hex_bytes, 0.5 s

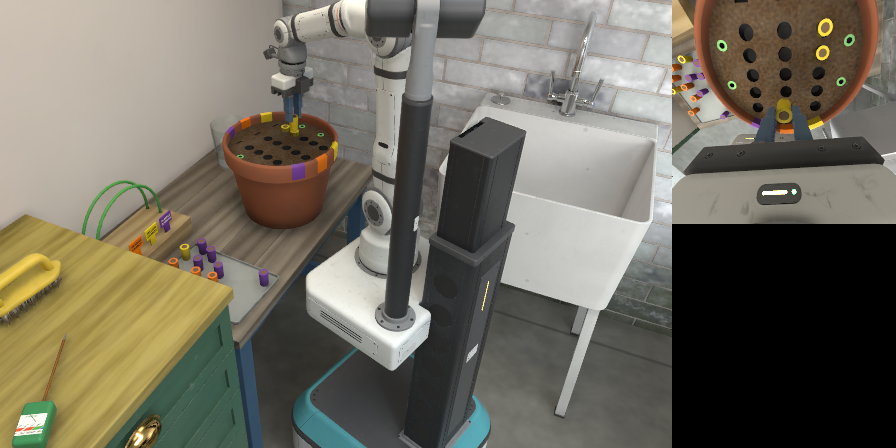R -105 719 1414, -1 100 -1, 63 1 77, 22. Base. Camera 1046, 1 61 79, 100 -1 0

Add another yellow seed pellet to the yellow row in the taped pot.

948B1FA567F47F381CE1A800800800
